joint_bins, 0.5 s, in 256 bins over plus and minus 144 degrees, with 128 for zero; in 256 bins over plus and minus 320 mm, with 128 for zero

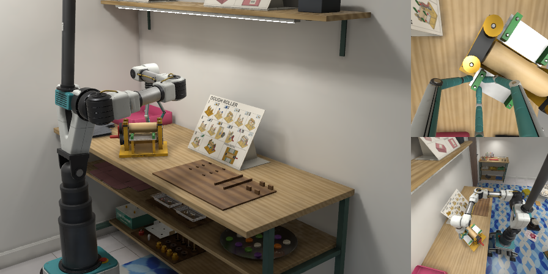R joints 100 -1 -88 89 93 -92 -58, 540 192 909, 0 1 -100, -84 54 0, 24, tips 0 -25 200, 13 6 199, -13 6 199. Torso joints 271. Base. Camera -877 -2045 1663, 59 75 -29, 78 -62 -1

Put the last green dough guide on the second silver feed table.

131 127 132 130 131 125 131 38 128 128 128 128 130 128 128 130 129 128 128 128 128
